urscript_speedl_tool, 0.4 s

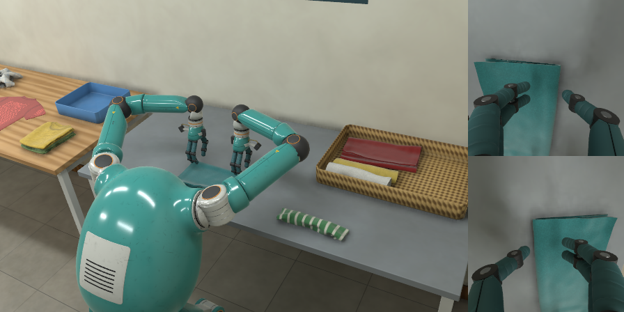R -73 1093 1513, -7 99 -10, -50 -12 -86, 50, tips 0 -34 145, 12 33 147, -12 33 147. L -254 1093 1620, -6 99 -10, 49 11 86, 50, tips 0 34 146, 12 -33 147, -12 -33 147. Base. Camera 1153, -5 56 82, 100 10 0

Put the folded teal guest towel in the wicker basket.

speedl(in_tool([0.000, -0.005, 0.062, -0.04, 0.00, -0.01]), a=5) # right
rq_move(154) # right
set_thumb([0.000, 0.000, 0.000]) # right
set_index([0.000, 0.002, 0.000]) # right
set_middle([0.000, 0.002, 0.000]) # right
speedl(in_tool([-0.001, 0.005, 0.063, 0.04, 0.00, 0.00]), a=5) # left
rq_move(153) # left
set_thumb([0.000, 0.000, 0.000]) # left
set_index([0.000, -0.002, 0.000]) # left
set_middle([0.000, 0.000, 0.000]) # left
set_base([0.000, 0.000, 0.000])
